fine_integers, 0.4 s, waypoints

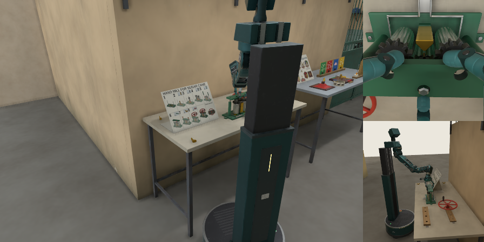R 584 -265 167, 5 0 -100, 22 98 1, 63, tips 0 -35 151, 30 18 150, -43 25 153. Base. Camera -1045 712 797, 87 -26 -41, -30 -95 -3
58399,-26473,16667,3447,30761,23,6324,0,-3516,15114,3035,1752,15049,-4293,2478,15272,0,0,0

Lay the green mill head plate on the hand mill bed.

58450,-26504,15484,3445,30734,28,4857,0,-2809,14840,1945,1616,14795,-2061,1145,14739,14,0,-3
